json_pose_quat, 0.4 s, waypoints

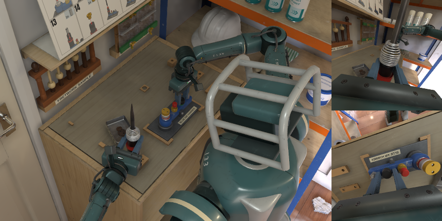R 427 -275 972, -1 0 -100, 5 100 0, 33. L 386 44 1088, 32 -94 -9, -95 -32 0, 35. Base. Camera -122 599 2101, 38 -53 -76, -79 -61 4
{"right": {"position": [0.427, -0.275, 0.972], "rotation": [0.004, -0.024, -1.000, -0.002], "gripper": 0.033}, "left": {"position": [0.386, 0.044, 1.088], "rotation": [0.392, 0.601, -0.430, 0.548], "gripper": 0.035}, "base": [0.000, 0.000, 0.000]}

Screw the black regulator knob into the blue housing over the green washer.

{"right": {"position": [0.426, -0.275, 0.972], "rotation": [0.005, 0.210, -0.978, -0.003], "gripper": 0.018}, "left": {"position": [0.386, 0.044, 1.089], "rotation": [0.392, 0.600, -0.430, 0.549], "gripper": 0.026}}
